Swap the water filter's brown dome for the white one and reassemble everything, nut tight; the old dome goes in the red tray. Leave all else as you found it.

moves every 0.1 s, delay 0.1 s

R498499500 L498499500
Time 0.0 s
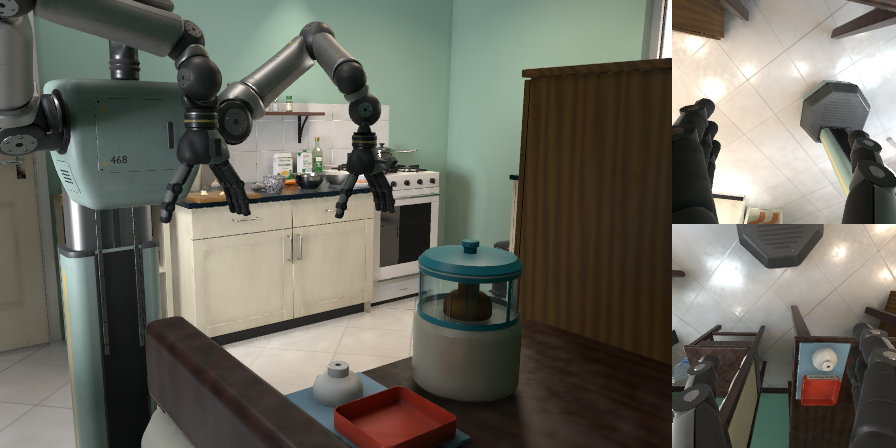C510 R441541508500600500575500566126t500425645i523574647m500574647r477574647e377449474 L517553590499600500424500435126t500576645i523426647m500426647r477426647e486447652

hold
L499499501
L499499501499498500500
L499499502498497500500
L499499503498496501500
L498499503498495501500
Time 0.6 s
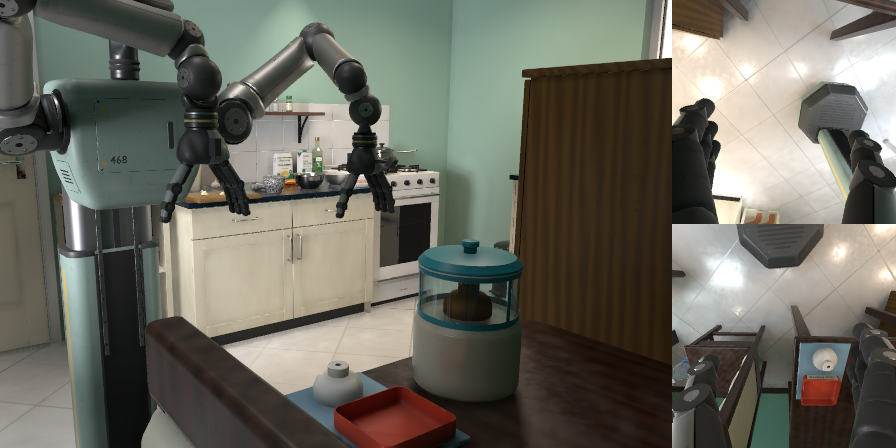C510 R441541508500600500575500566126t500425645i523574647m500574647r477574647e377449474 L517553591499600499426498433126t500576645i523426647m500426647r477426647e486448653

L498500502497494501500
L498501503496493502500e501512513
L498500503496492503500
L497501502495491503500e500515514
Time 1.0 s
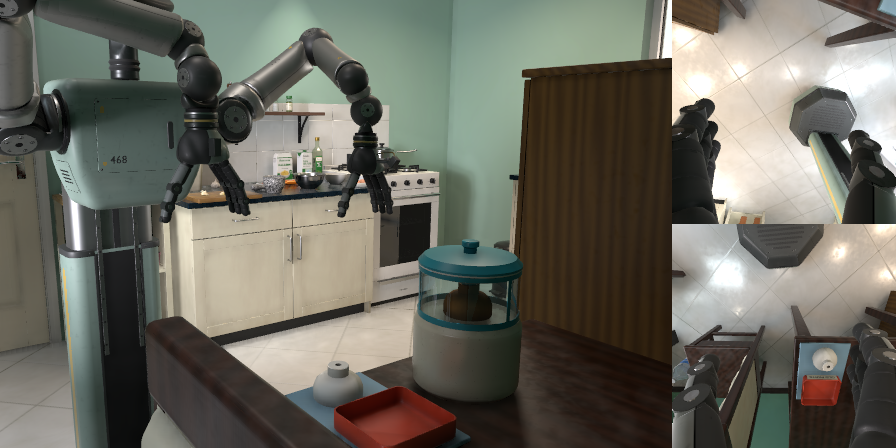C510 R441541508500600500575500566126t500425645i523574647m500574647r477574647e377449474 L517553592497600494432493427126t500576645i523426647m500426647r477426647e485452658

L496502501495491504500
L495503500495491504500e502519515
L494504498494490505500e502522516
L493505496494490506500e503524515
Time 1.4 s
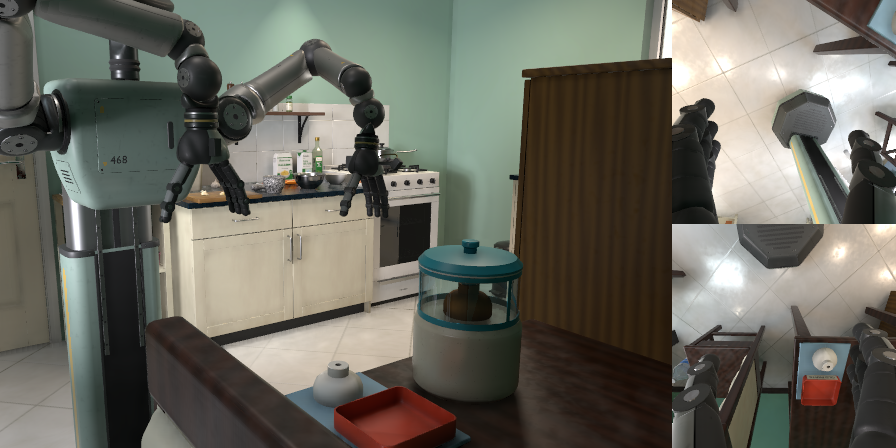C510 R441541508500600500575500566126t500425645i523574647m500574647r477574647e377449474 L516554592492599486444484419126t500576645i523426647m500426647r477426647e485458665

L493505495494490506500e503525513
L492505492494491507500e505526511
L490505489493491508500e505528510
L489505486493492508500e506530509
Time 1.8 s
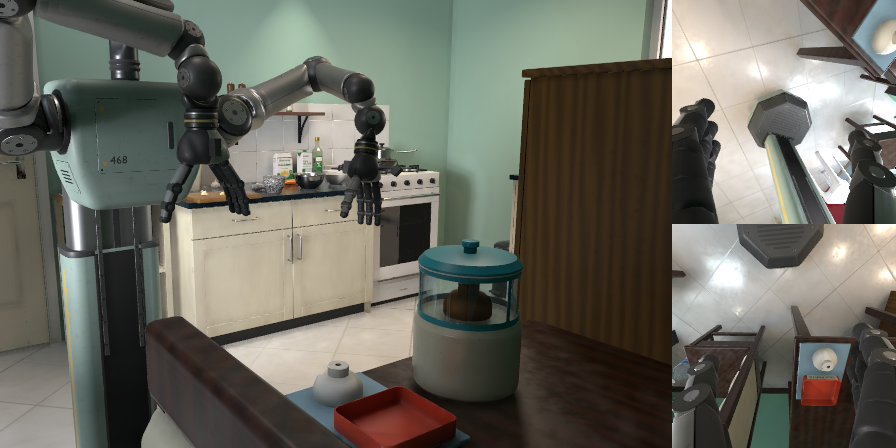C510 R441541508500600500575500566126t500425645i523574647m500574647r477574647e377449474 L513557589486596475459471414126t500576645i523426647m500426647r477426647e486469671

L487505483494493509500e509531505
L486504480495493510500e512531500
R499500500 L486504478495494510500e512531499
L485502476495496509500e513531494
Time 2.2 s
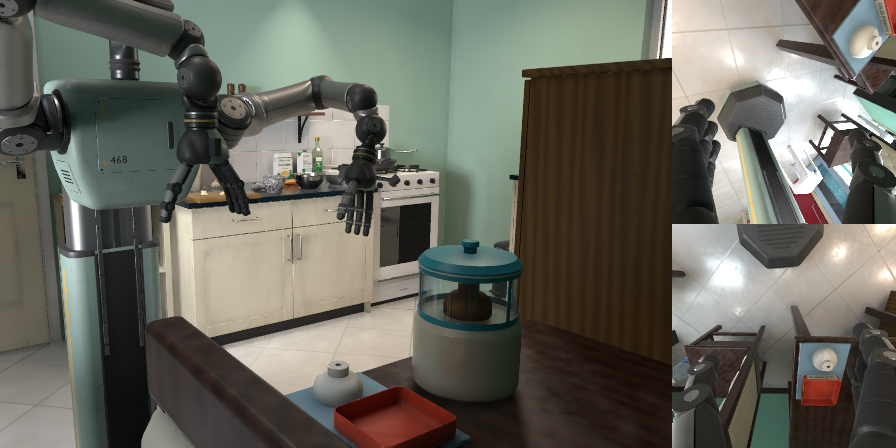C510 R441541508500600500575500566126t500425645i523574647m500574647r477574647e377449474 L508559582477590464474458413126t500576645i523426647m500426647r477426647e489482673

L483500474496497509500e514527492
L482499473497497510500e516526488
L481497472498498509500e517524484
L481495471499500508500e518519480
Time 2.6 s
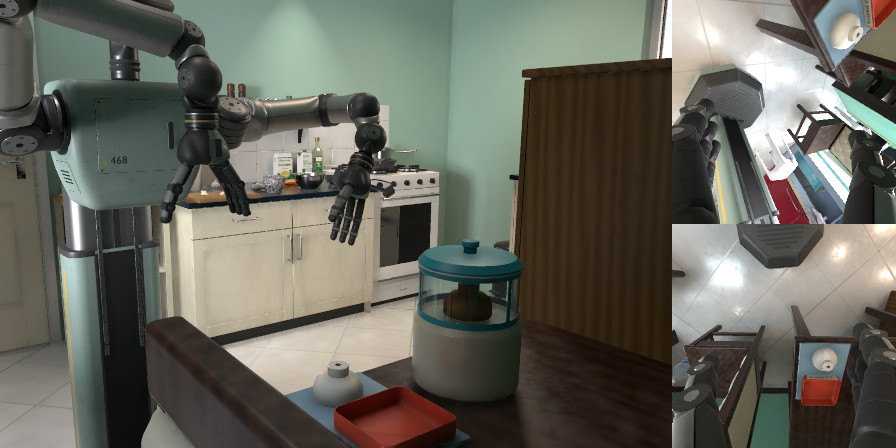C510 R441541508500600500575500566126t500425645i523574647m500574647r477574647e377450474 L501560570466583457486450415126t500576645i523426647m500426647r477426647e495494670

L480494472500501508500e518516477
L480493473501501507500e518513476
L481491473502502505500e518509473
L481490475503502504500e517502472
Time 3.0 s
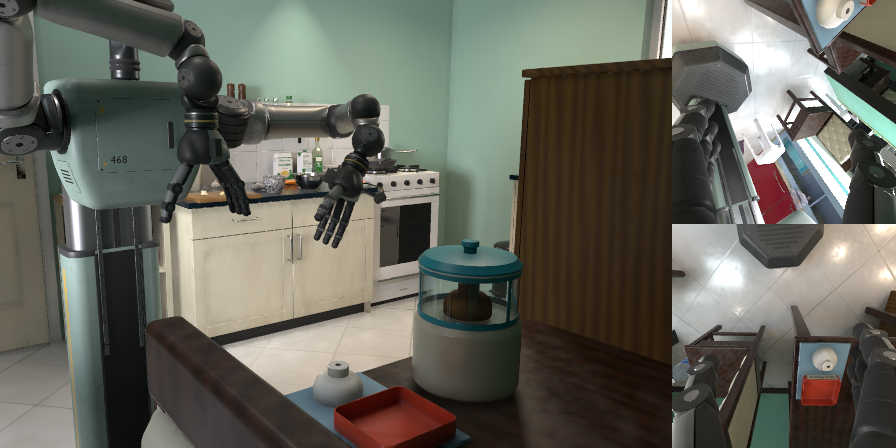C510 R441541508500600500575500566126t500425645i523574647m500574647r477574647e377449474 L493557557456579457492448415126t500576645i523426647m500426647r477426647e502501661

L482488477504502503500e516496471
L483488480505502502500e514494470
L484488482506502500500e513489469
L486489485507502499500e513485471
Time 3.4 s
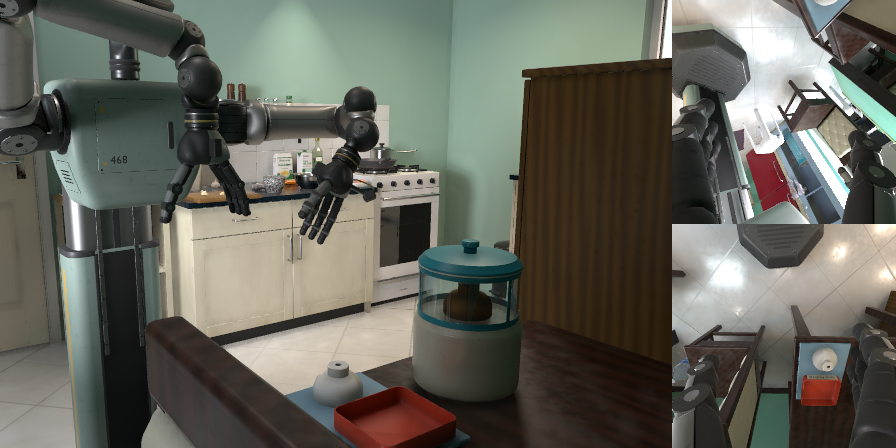C510 R441541508500600500575500566126t500425645i523574647m500574647r477574647e377449474 L486553547451579463492454412126t500576645i523426647m500426647r477426647e509500648

L488489487507501497500e509482471
L490488489508501496500e508477472
L493488492508500495500e505475475
L496489494508499494500e502473477
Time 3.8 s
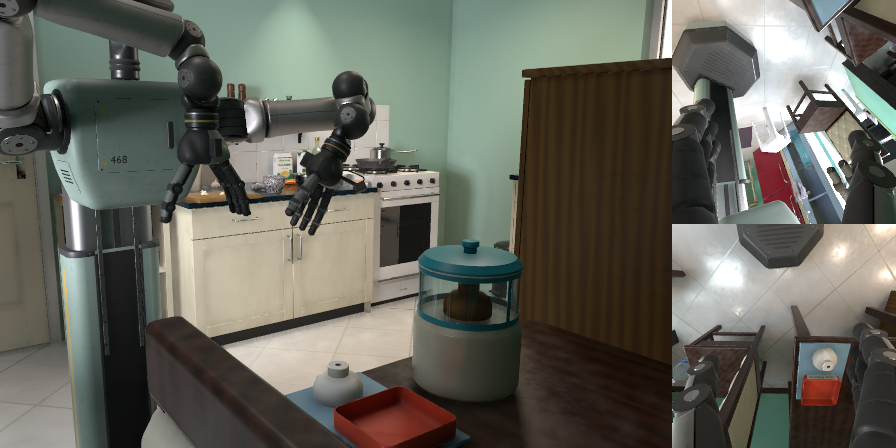C510 R441541508500600500575500566126t500425645i523574647m500574647r477574647e377449474 L481549542453584474488464407126t500576645i523426647m500426647r477426647e514492636

L497489496508498493500e500473478
L499488497508497493500e497470479
L502488499507496492500e495471483
L504488500507496491500e494471486
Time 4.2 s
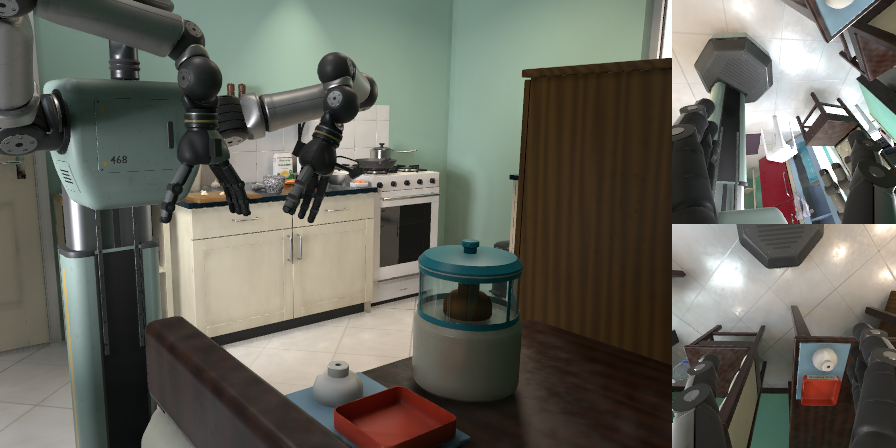C510 R441541508500600500575500566126t500425645i523574647m500574647r477574647e377449474 L481544540462591483488477403126t500576645i523426647m500426647r477426647e513480627

L505488501507495491500e492471486
L507487502506494491500e490471488
L507487503506494492500e490473490
L507488503505495492500e489475491
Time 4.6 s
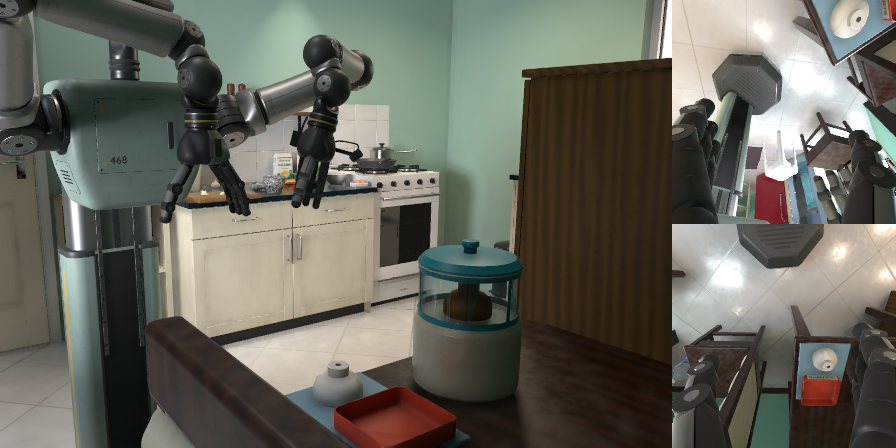C510 R441541508500600500575500566126t500425645i523574647m500574647r477574647e377449474 L484539540476597490494489401126t500576645i523426647m500426647r477426647e510467622

L508488504504495492500e489477493
L508488504504494492500e489479494
L507488504503494493500e489481495
L506489504503495494500e489483496
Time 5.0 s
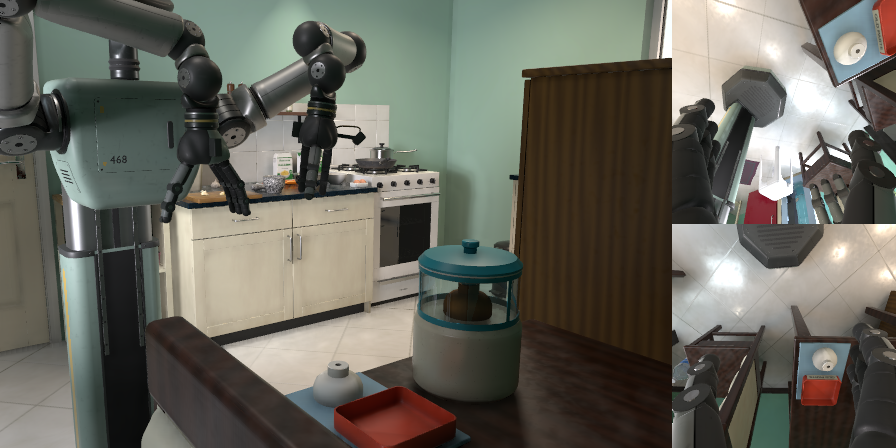C510 R441541508500600500575500566126t500425645i523574647m500574647r477574647e377449474 L489534542488599496501496400126t500576645i523426647m500426647r477426647e505457619

L505490504502495494500e490485496
L505491504502496495500e492487497
L504493503502497496500e493490497
L503495502501497497500e495493497
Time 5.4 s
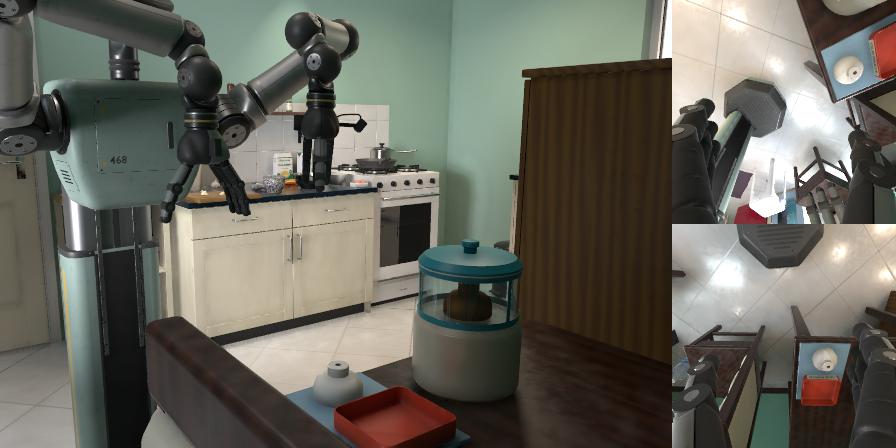C510 R441541508500600500575500566126t500425645i523574647m500574647r477574647e377449474 L492530544497600499508499400126t500576645i523426647m500426647r477426647e501450619

L501495502501498498500e496495498
L500496501e498496498
L499498500500500499500
hold
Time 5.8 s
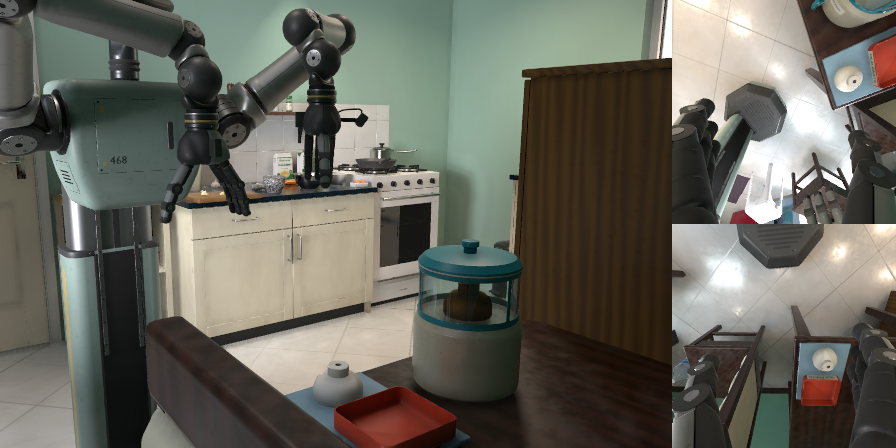C510 R441541508500600500575500566126t500425645i523574647m500574647r477574647e377449474 L493529544499600500512500401126t500576645i523426647m500426647r477426647e499448619

hold
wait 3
L497499501
hold
L497498500
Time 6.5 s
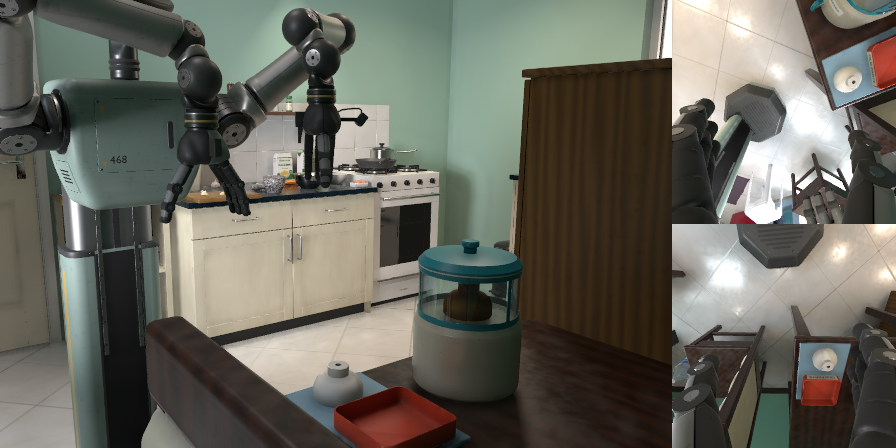C510 R441541508500600500575500566126t500425645i523574647m500574647r477574647e377449474 L493529544500600500511500401126t500576645i523426647m500426647r477426647e499448619

hold
hold
hold
B503503499
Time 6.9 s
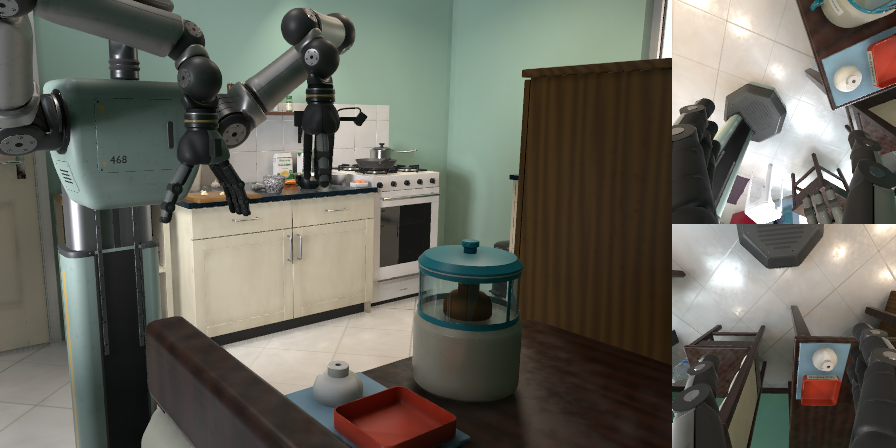C510 R441541508500600500575500566126t500425645i523574647m500574647r477574647e377449474 L493528544500600500511500401126t500576645i523426647m500426647r477426647e499448619

B507510498
B513517496
B519524494
B524531492
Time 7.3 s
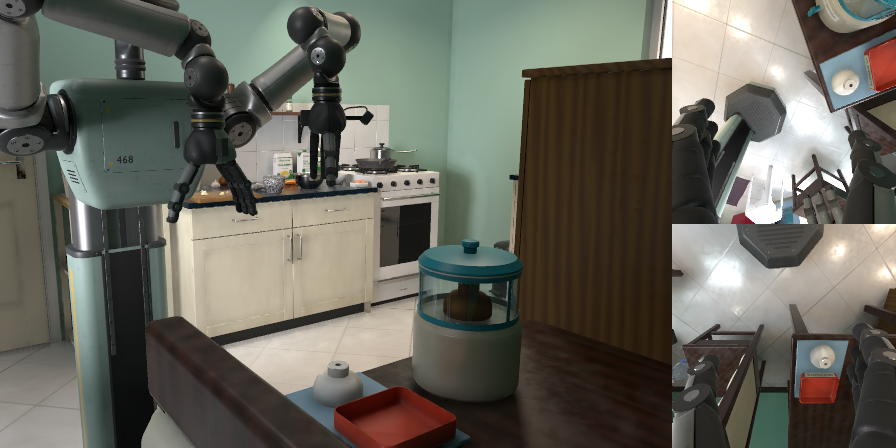C510 R446541508500600500576500565126t500425645i523574647m500574647r477574647e381449474 L498528544500600500511500401126t500576645i523426647m500426647r477426647e504448618

B529537490
L501500502 B533541489
B536546488
B538549487
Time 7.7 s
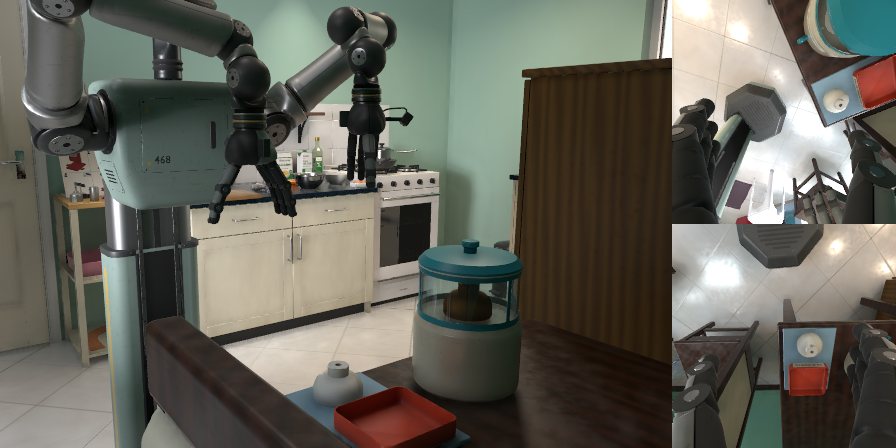C510 R466541507500600500578500563126t500425645i523574647m500574647r477574647e398449475 L519528541500600500508500400126t500576645i523426647m500426647r477426647e525448615

B540552486
B542554486
B543554486
B542553486
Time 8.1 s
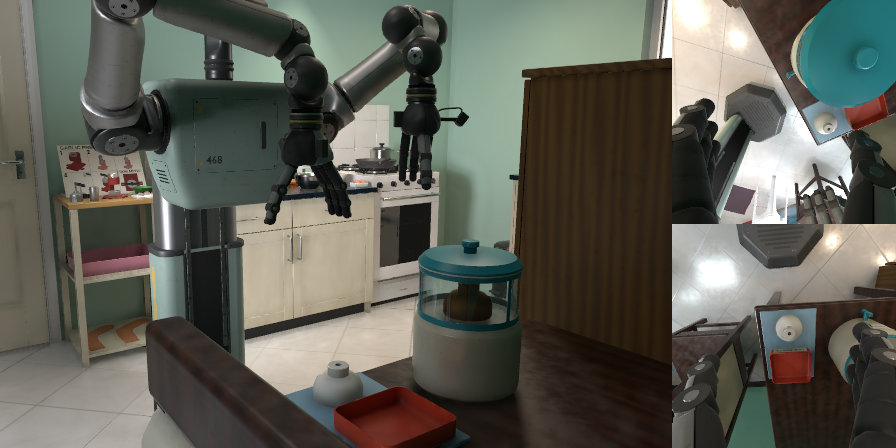C510 R492541504500600500580500560126t500425645i523574647m500574647r477574647e422449476 L546528536500600500503500400126t500576645i523426647m500426647r477426647e554448610

B541552486
B539549487
B536546488
B532542489
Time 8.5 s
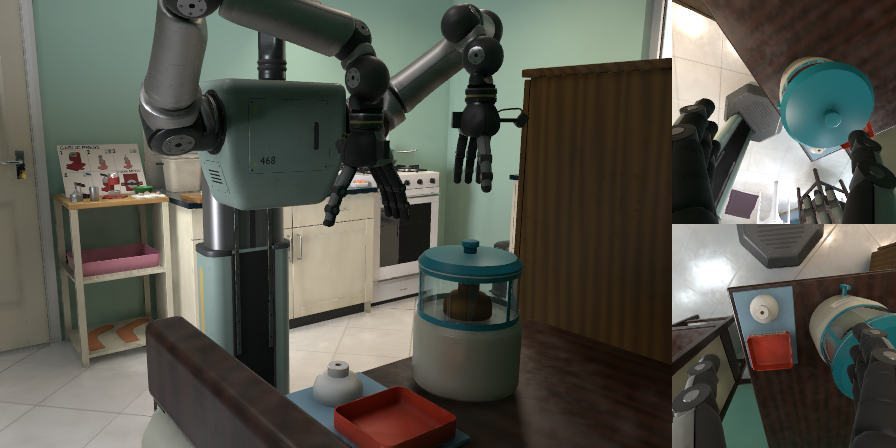C510 R517541501499600500583500556126t500425645i523574647m500574647r477574647e446449475 L573528530500600500499500400126t500576645i523426647m500426647r477426647e584448604

B528537491
B524530492
B519524494
B513517495
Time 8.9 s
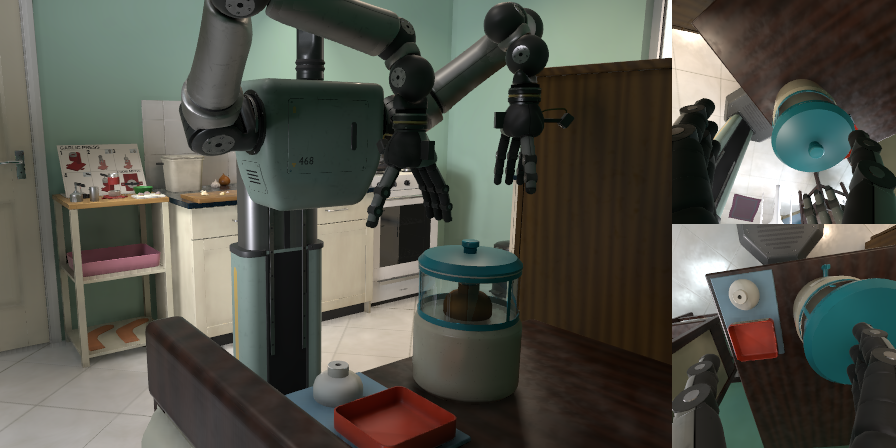C510 R534541498499600500584500554126t500425645i523574647m500574647r477574647e463449473 L591529526500600500496500400126t500576645i523426647m500426647r477426647e605447599

B508510497
hold
hold
hold
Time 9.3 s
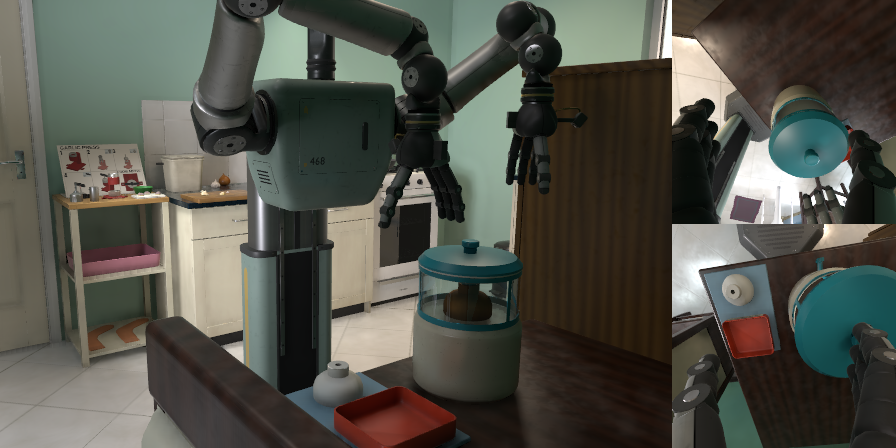C510 R538541497500600500585500553126t500425645i523574647m500574647r477574647e469449473 L595528524500600500496500400126t500576645i523426647m500426647r477426647e612447597

hold
hold
hold
hold
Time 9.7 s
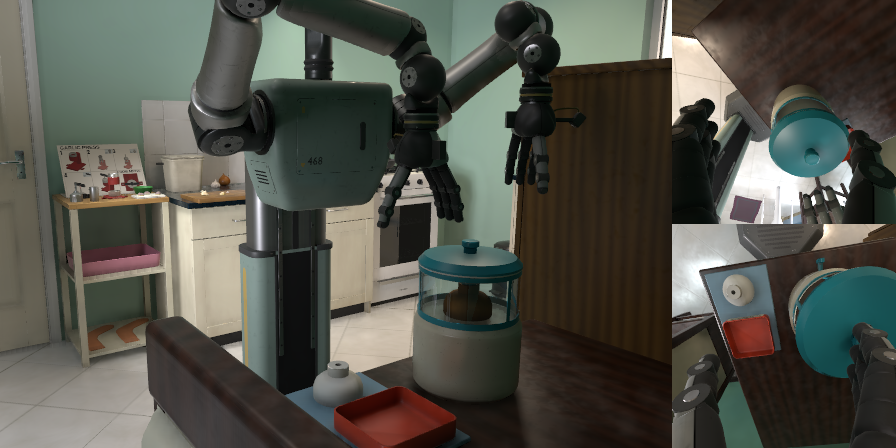C510 R538541497500600500585500553126t500425645i523574647m500574647r477574647e469449473 L595528524500600500496500400126t500576645i523426647m500426647r477426647e612448597

hold
R486502494 L487500495t500499500i500501500m500501500r500501500e492491492
R474506486t500504500i500496500m500496500r500496500 L475501489t500496500i500504500m500504500r500504500e487486484
R462509478t500507500i500493500m500493500r500493500 L464502483t500492500i500508500m500508500r500508500e487488475
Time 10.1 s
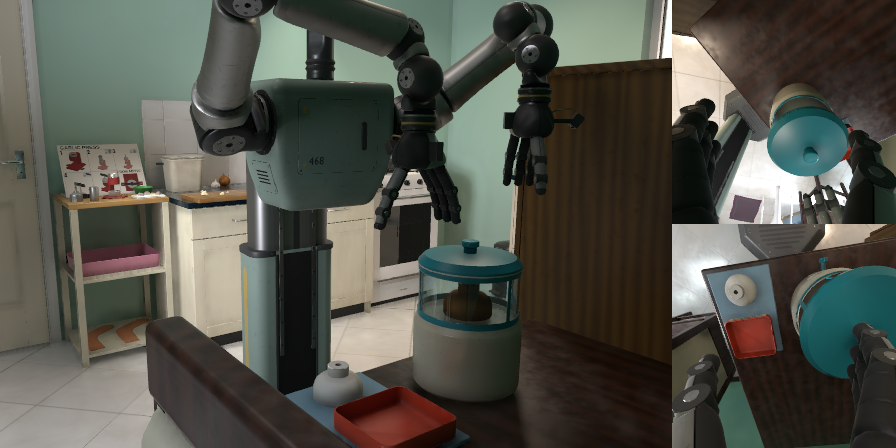C510 R535542495499600500585500553126t500425645i523573647m500573647r477573647e467450472 L592529523500600500496500400126t500575645i523427647m500427647r477427647e611446596

R456511475t500510500i500490500m500490500r500490500 L457503479t500490500i500509500m500510500r500510500e488492469
R454512474t500510500i500490500m500490500r500490500 L455504478t500490500i500510500m500510500r500510500e486494465
R457511476t500509499i500490499m500490499r500490499e456506494 L457506479t500491500i500510500m500510500r500510500e485496466
R465508481499500500500t500507499i500490499m500490499r500490499e464499501 L464511483t500493500i500511500m500510500r500510500
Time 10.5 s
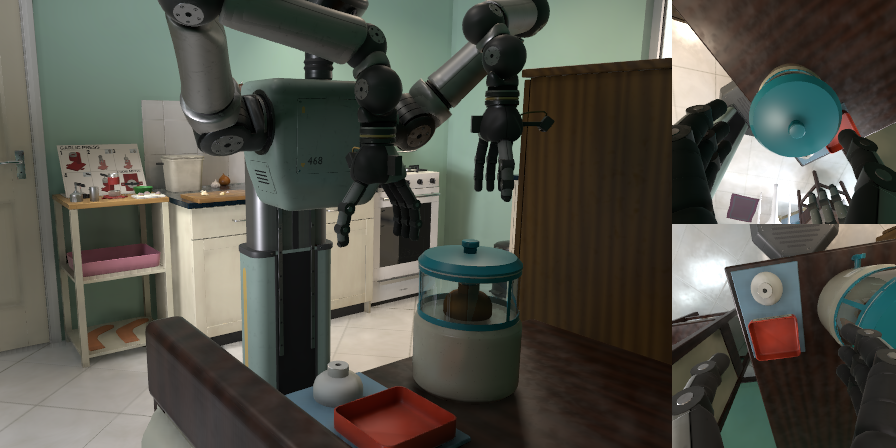C510 R516547484500600501585500553107t500436646i523561647m500561647r477561647e449453466 L574531513501600501496501400107t500564645i523439647m500439647r477439647e605441583

R475505487t500506500i500489500m500489500r500489500e474499501 L474516489t500494500i500511500m500511500r500511500
R487502494t500506500i500489500m500489500r500489500e488501500 L486520495t500494500i500511500m500511500r500511500e503512479
Rt500507500i500489500m500489500r500489500e497501499 L495521498t500493500i500511500m500511500r500511500e507515484
Rt500509500i500495500m500495500r500495500 L500514501t500492499i500511500m500511500r500511500
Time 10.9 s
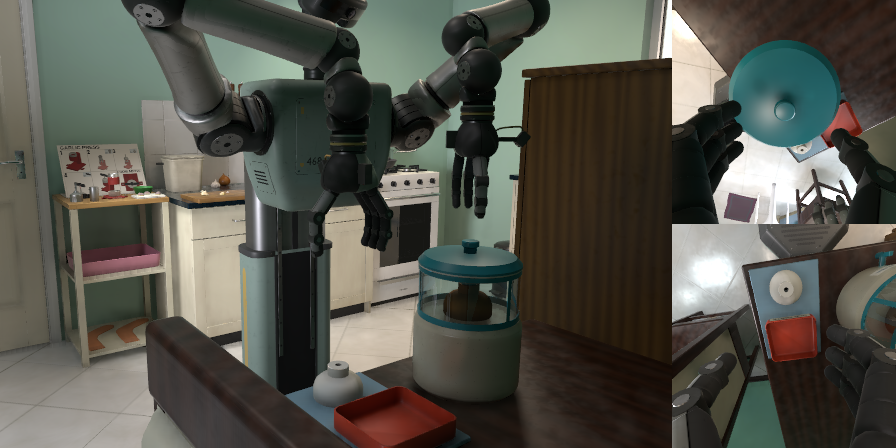C510 R507549478500600500585500553087t500443645i523548647m500548647r477548647e437453466 L564538509500600501496501400087t500557646i523452647m500452647r477452647e601443571

R501499502500500500500t500509500i500495500m500495500r500495500 Lt500491499i500510500m500510500r500510500
R499499502t500510499i500496500m500496500r500496500 Lt500491500i500505500m500505500r500505500
Rt500499500i500499500m500499500r500499500 Lt500490500i500504500m500504500r500504500
Rt500505500i500495500m500495500r500495500 Lt500490500
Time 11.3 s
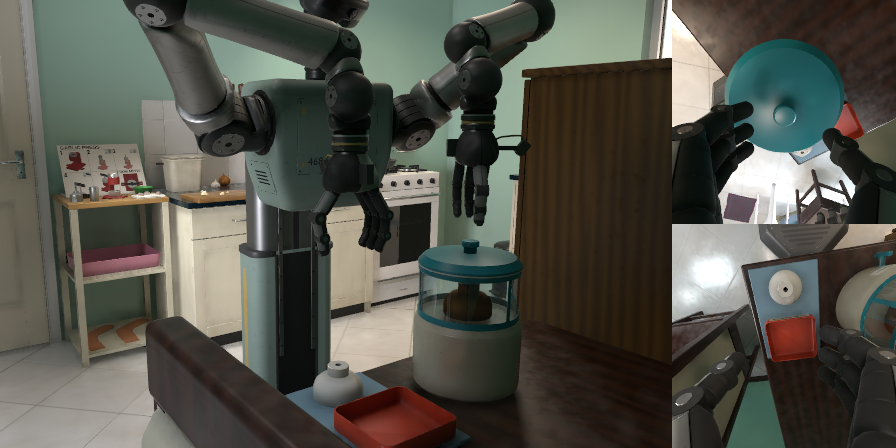C510 R507549479500600500585500553071t500453645i523542646m500542646r477542646e437454466 L564541509500600500496500400068t500547645i523462647m500462647r477462647e603445570

Rt500499500i500499500m500499500r500499500 Lt500499500
Rt500504500 L501500500t500491499i500507499m500507499r500507499
Rt500504500 L502500501t500498500i500501500m500501500r500501500
Rt500505500 Lt500497500i500501500m500501500r500501500
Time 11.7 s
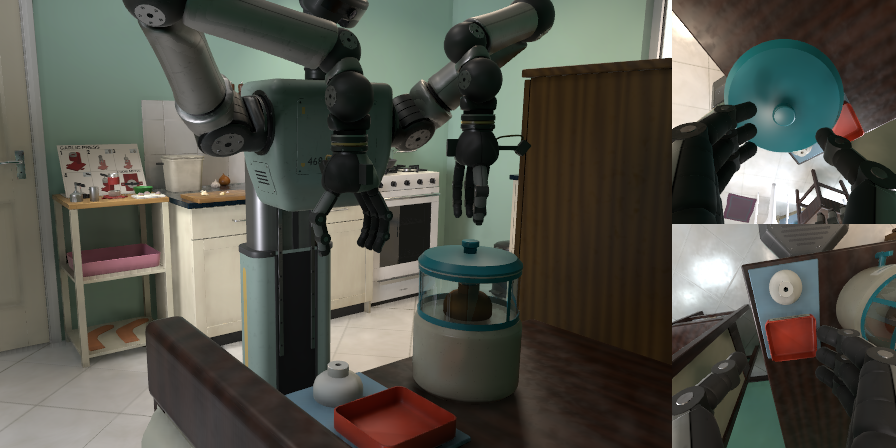C510 R507549478500600500585500553069t500454645i523540646m500540646r477540646e437454466 L564541508500600500496500400056t500540645i523466646m500467646r477467646e603445570

Rt500507500i500496500m500496500r500496500 Lt500499500i500497500m500497500r500497500
Rt500516498i500492499m500492499r500492499 L499499501
Rt500501500i500501500m500501500r500501500
L498505501
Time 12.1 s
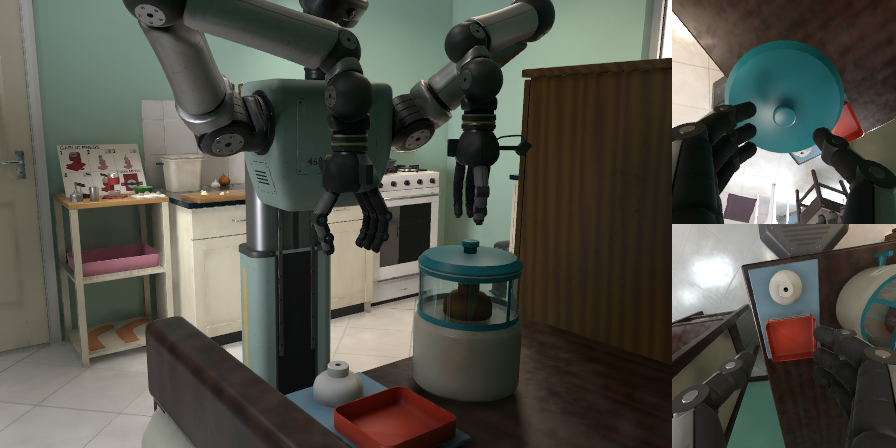C510 R507549478500600500585500553054t500464645i523536646m500536646r477536646e437454466 L564541509500600500496500400056t500538645i523464647m500464647r477464647e603446570

L496514502
Rt500496500 L496522503
L497527503
L498526502
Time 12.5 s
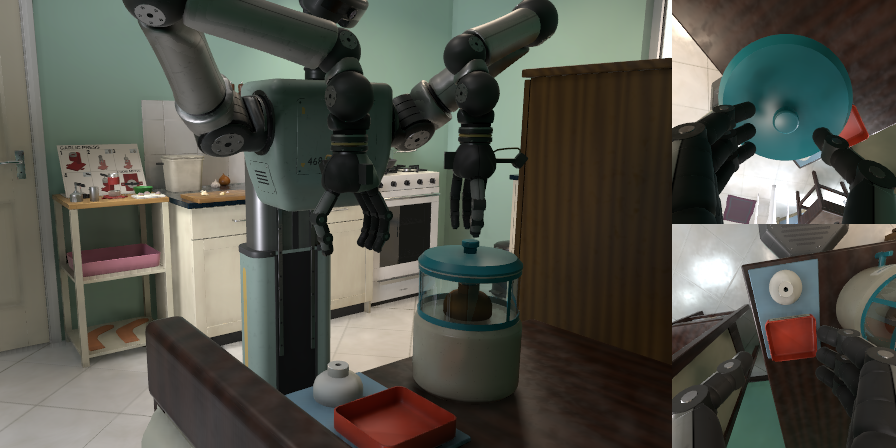C510 R507549478500600500585500553064t500459645i523540646m500540646r477540646e437454466 L563548509500600500496500400057t500538645i523464647m500464647r477464647e604448567

L499520501
L499512502
L499504502
hold
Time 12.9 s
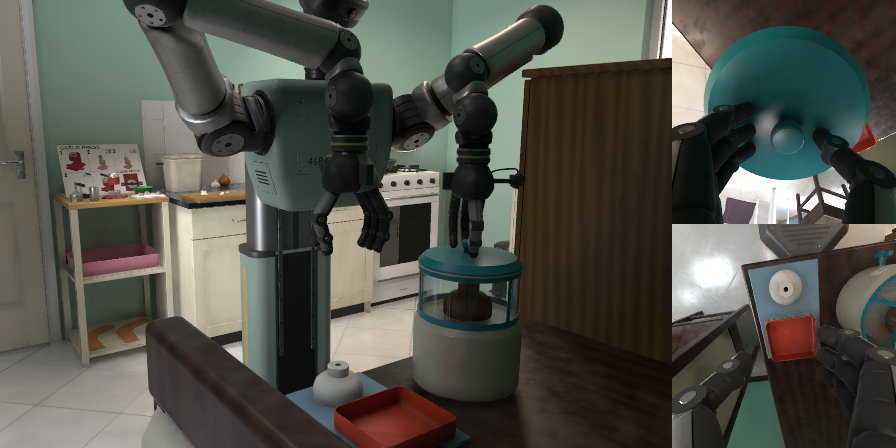C510 R507549478500600500585500553065t500458645i523540646m500540646r477540646e437454466 L563556509500600500496500400056t500538645i523464646m500464646r477464646e605453563

hold
hold
Lt500486500m500503500
Lm500508501
Lt500485499
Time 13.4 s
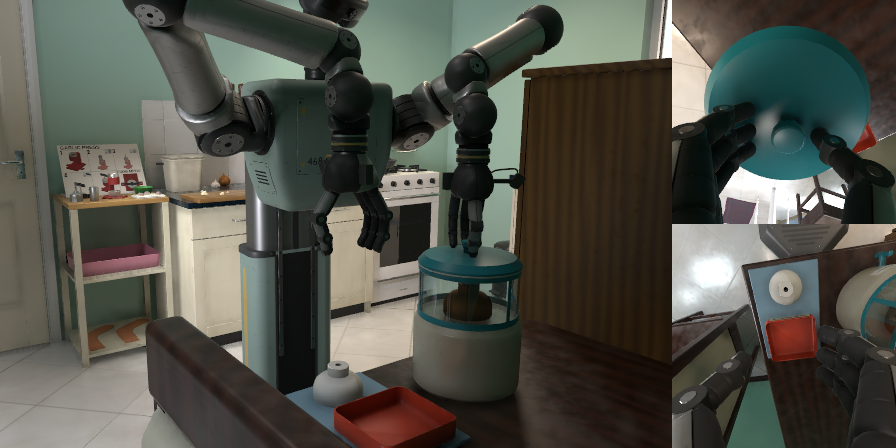C510 R507549478500600500585500553065t500458645i523540646m500540646r477540646e437454466 L563556509500600500496500400050t500533645i523464646m500465646r477464646e606453563

Lt500483498m500505501
Lt500482497
Lt500483497
Lt500487496
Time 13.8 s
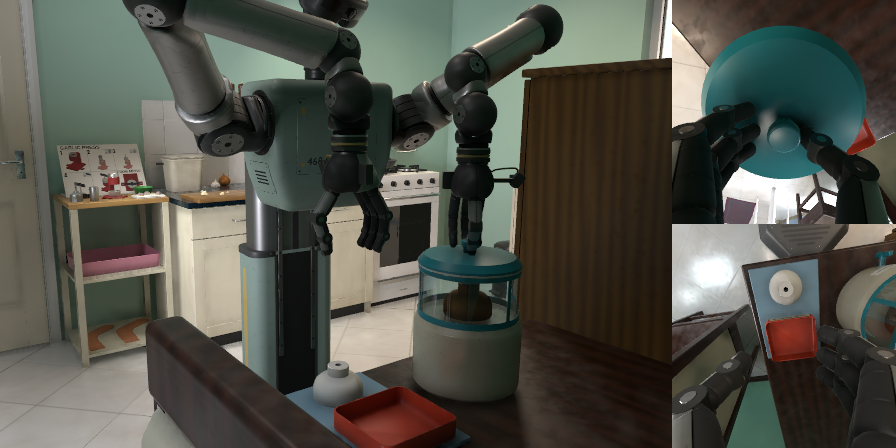C510 R507549478500600500585500553065t500458645i523540646m500540646r477540646e437454466 L563555509500600500496500400035t500521645i523464646m500468647r477464646e605453563

Lt500492496
Lt500497496
Lt500502496
hold
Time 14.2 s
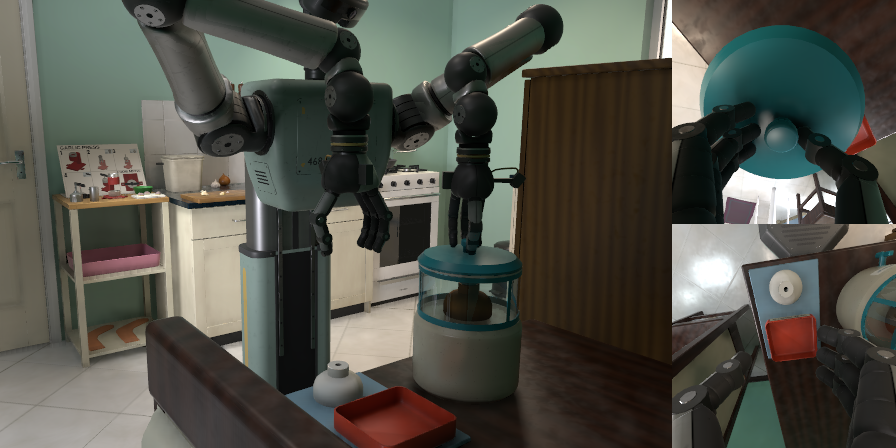C510 R507549478500600500585500553065t500458645i523540646m500540646r477540646e437454466 L563555509500600501496501400034t500521644i523464646m500469647r477464646e605453563

Lt500504501
Lt500504504
L500500501t500503505
L500499500t500501503
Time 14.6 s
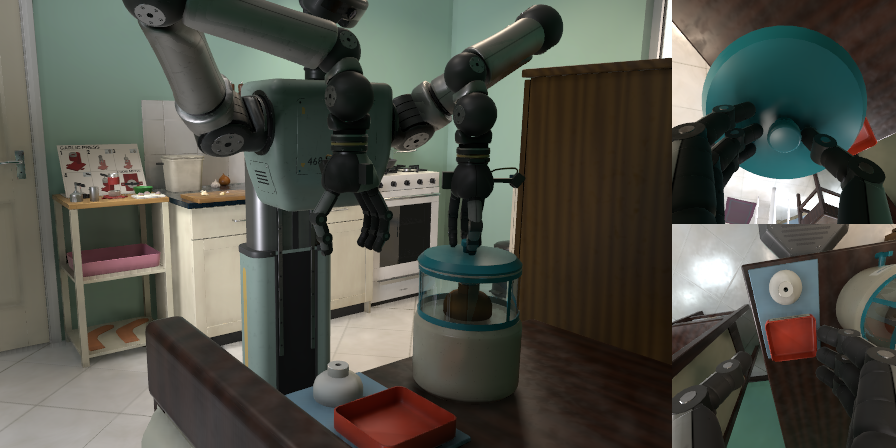C510 R507549478500600500585500553065t500458645i523540646m500540646r477540646e437454466 L563555509500600501496501400037t500526645i523464646m500471647r477464646e605453563

L500499501t500499500
Lt500498498
Lt500497496
L499499501t500498497
Lt500500499m500501500
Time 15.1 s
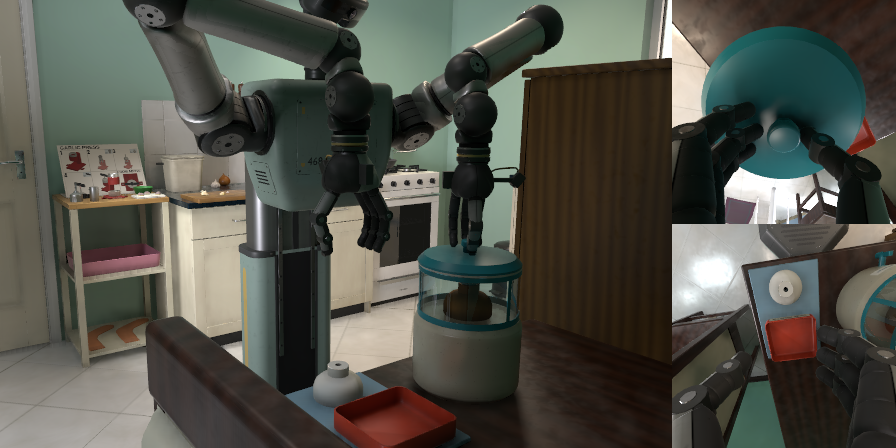C510 R507549478500600500585500553065t500458645i523540646m500540646r477540646e437454466 L563555509500600500496500400035t500524645i523464646m500472648r477464646e606453564

Lm500502500
Lt500501501
L499499502t500501502
hold
Lt500499500
hold
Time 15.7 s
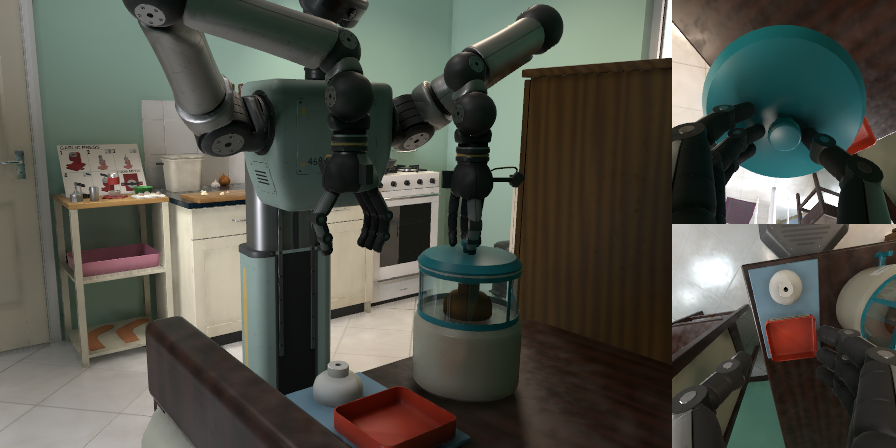C510 R507549478500600500585500553065t500458645i523540646m500540646r477540646e437454466 L562555509500600500496500400034t500525645i523464646m500474647r477464646e605453564

hold
Lm500508501
Lm500514497
Lm500515496
Lm500515495
Lt500498499m500514495
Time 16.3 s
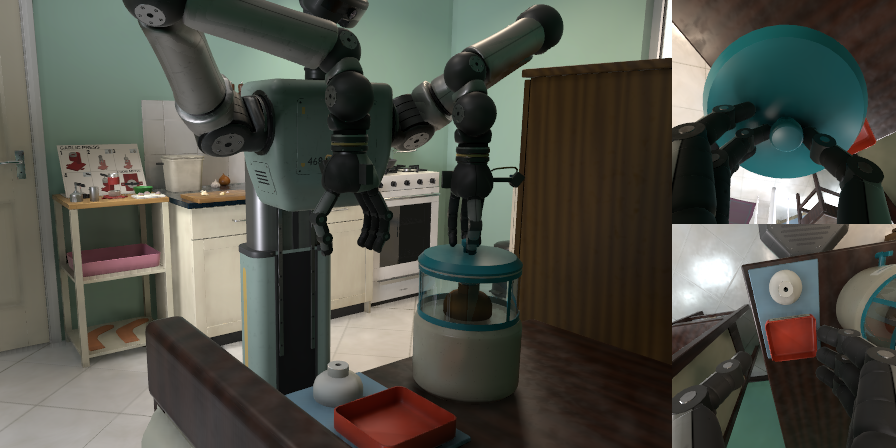C510 R507549478500600500585500553065t500458645i523540646m500540646r477540646e437454466 L562555510500600500496500400026t500526645i523464646m500482647r477464646e605453564

Lt500495499m500514495
Lt500492498m500514494
Lt500489498m500514494
Lt500487497
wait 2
L499494500
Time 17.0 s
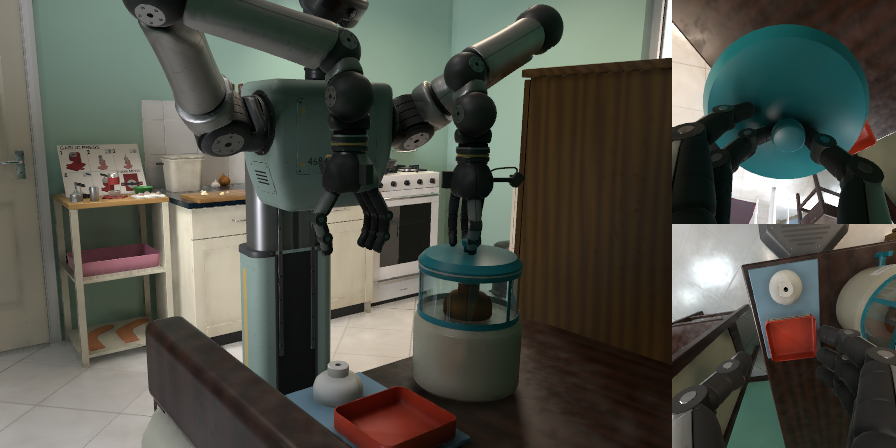C510 R507549478500600500585500553065t500458645i523540646m500540646r477540646e437454466 L562555509500600500496500400024t500526645i523464646m500484646r477464646e605453564

L499489500
L500482500e495489506
L502477501
L508475502
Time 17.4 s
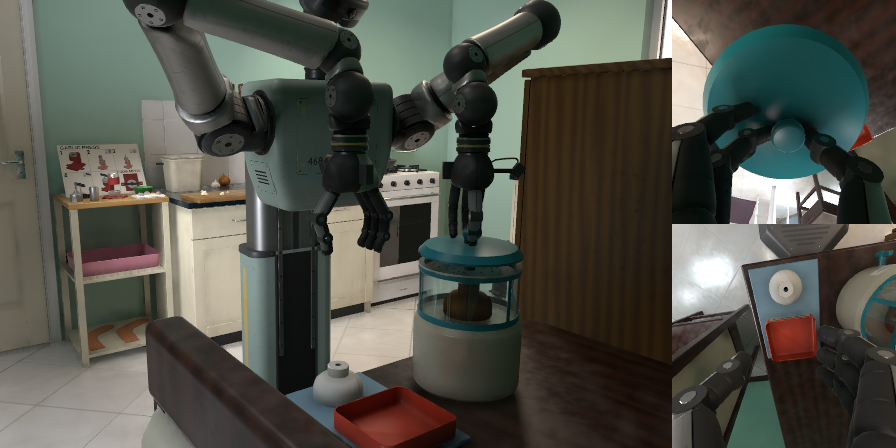C510 R507549478500600500585500553065t500458645i523540646m500540646r477540646e437454466 L563549509500600500496500400024t500526645i523464646m500484646r477464646e604450565

L515479503
L528488504
L540497506
L547502507t500498500
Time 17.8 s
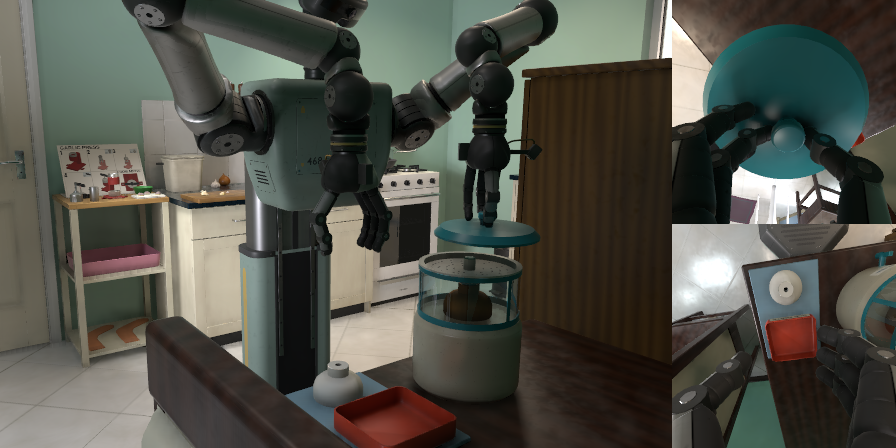C510 R507549478500600500585500553065t500458645i523540646m500540646r477540646e437454466 L572543510500600500496500400024t500526645i523464646m500484646r477464646e606447572

L550505507t500497499e513507520
L551506507t500495499
L551505507t500492497
L550506508t500489496i500499500r500499500
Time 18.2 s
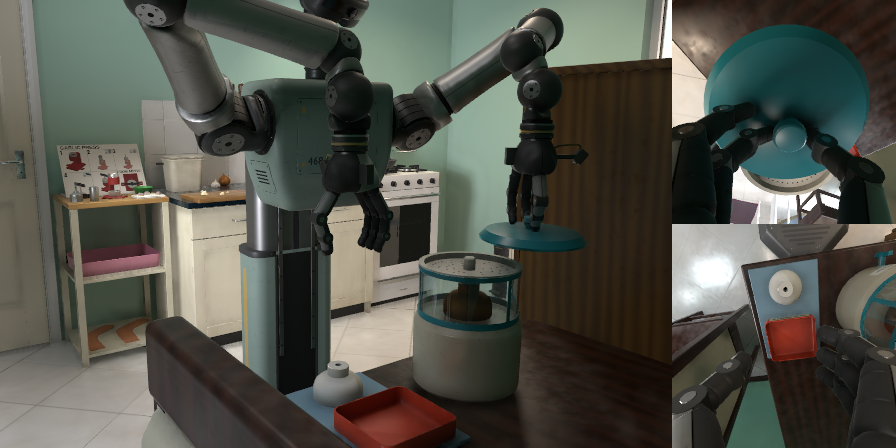C510 R507549478500600500585500553065t500458645i523540646m500540646r477540646e437454466 L594545513499600500496500400025t500528646i523464646m500485646r477464646e612451582

L548508507t500486496
L539515506
L530524504t500497500
L520536503t500496500e512525495
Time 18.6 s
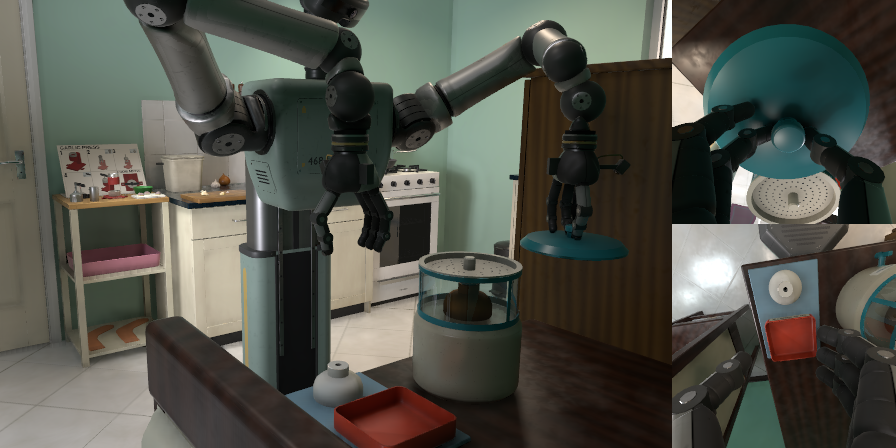C510 R507549479500600500585500553065t500458645i523540646m500540646r477540646e437454466 L614551516499600500496500400024t500526645i523463646m500484646r477464646e617456587

L514545502t500495500e515533493
L512549502t500491499e515537493
L511549502t500488497e514539493
L509549502t500486496e511536493
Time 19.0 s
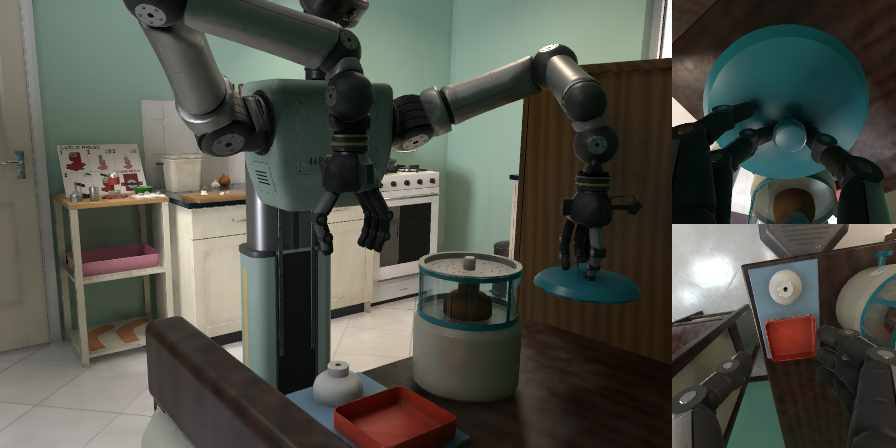C510 R507549478500600500585500553065t500458645i523540646m500540646r477540646e437454466 L621571516500600500496500400024t500527646i523464646m500485646r477464646e623470586

L508550502e509538493
L507549501e506534492
L505548502e504536491
L502541501t500498499
